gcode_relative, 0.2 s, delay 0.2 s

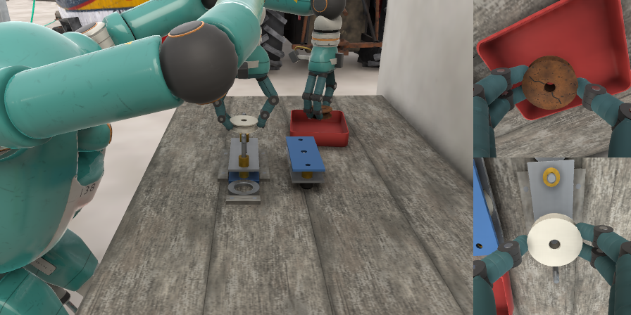R 452 13 100, -1 1 -100, -100 -2 1, 44, tips 0 -31 145, 12 31 146, -12 31 146. L 623 180 67, 0 -1 -100, 52 86 -1, 43, tips 0 30 145, 12 -30 146, -12 -30 146. Base. Camera 476 -784 385, -5 91 -42, 100 4 -2

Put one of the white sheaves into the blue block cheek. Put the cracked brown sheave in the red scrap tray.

T1 G91 G1 X0.3 Y-0.3 Z-4.2 A0.0 B0.0 C0.0 S29.5
T2 G91 G1 X0.0 Y0.0 Z0.0 A0.0 B0.0 C0.0 S28.5
